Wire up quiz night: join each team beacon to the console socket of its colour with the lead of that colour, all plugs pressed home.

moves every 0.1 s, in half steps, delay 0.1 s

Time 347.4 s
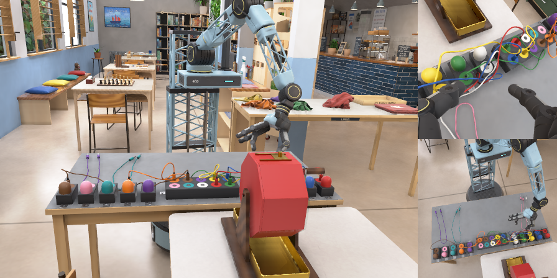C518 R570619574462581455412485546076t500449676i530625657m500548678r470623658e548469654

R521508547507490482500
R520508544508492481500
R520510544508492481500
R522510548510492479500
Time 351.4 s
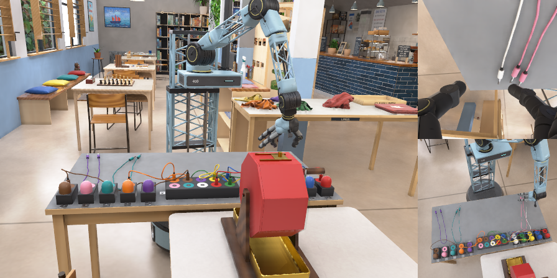C518 R610637650512591540401508511075t500450676i530625657m500548678r470624657e570473667

hold
R501518514500496503500
R502534525502494504500
R503530524502494504500
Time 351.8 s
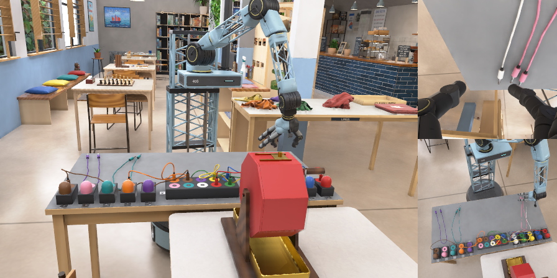C518 R610638650511591541401507510075t500450676i530625657m500548678r470624657e571474667

hold
R498500499
hold
hold
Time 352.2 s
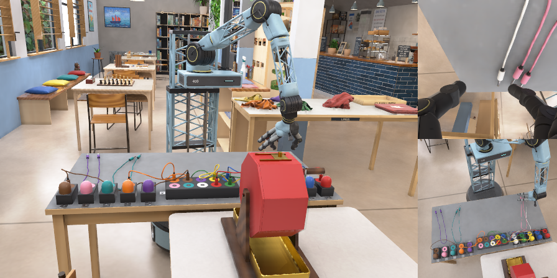C518 R610642653508591541400505508075t500450676i530625657m500548678r470624657e574477667

hold
R502518504500502500500
R505538510500504500500
R503550508500504500500
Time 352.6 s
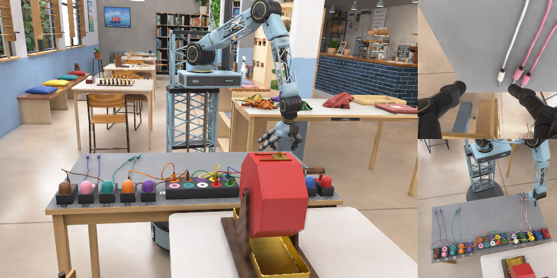C518 R611643653508591541400505508075t500450676i530625657m500548678r470624657e574478667

R502544501500504500500
R501528498
R507512498
R514502499
